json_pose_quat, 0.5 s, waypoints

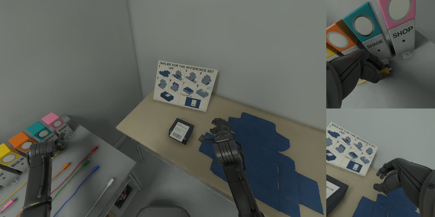R 463 -235 1015, 52 2 -85, 76 -47 45, 21, tips 12 23 105, 20 56 105, 5 56 105, -8 34 56, -18 33 50. L 419 557 864, 25 -6 -97, -26 -97 -1, 7, tips 12 -30 104, 19 -49 105, 5 -50 105, -8 -34 52, -18 -34 47. Base. Head 0 48. Camera 131 1 1512, 67 0 -74, 0 -100 0
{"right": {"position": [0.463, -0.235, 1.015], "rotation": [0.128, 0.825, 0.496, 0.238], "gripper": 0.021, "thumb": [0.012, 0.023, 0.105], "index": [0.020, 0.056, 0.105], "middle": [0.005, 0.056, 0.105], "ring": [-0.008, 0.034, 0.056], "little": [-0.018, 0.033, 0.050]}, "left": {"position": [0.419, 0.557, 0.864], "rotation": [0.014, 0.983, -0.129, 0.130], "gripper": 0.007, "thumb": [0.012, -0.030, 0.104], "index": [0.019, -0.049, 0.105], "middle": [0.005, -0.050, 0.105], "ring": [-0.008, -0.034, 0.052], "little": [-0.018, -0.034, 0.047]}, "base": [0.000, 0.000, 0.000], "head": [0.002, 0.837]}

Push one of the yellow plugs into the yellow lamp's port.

{"right": {"position": [0.463, -0.234, 1.015], "middle": [0.005, 0.057, 0.106], "ring": [-0.009, 0.034, 0.055], "little": [-0.017, 0.033, 0.050]}, "left": {"position": [0.415, 0.551, 0.880], "gripper": 0.000, "thumb": [0.015, -0.053, 0.093], "index": [0.017, -0.036, 0.100], "middle": [0.005, -0.039, 0.100], "ring": [-0.008, -0.034, 0.049], "little": [-0.018, -0.034, 0.044]}}
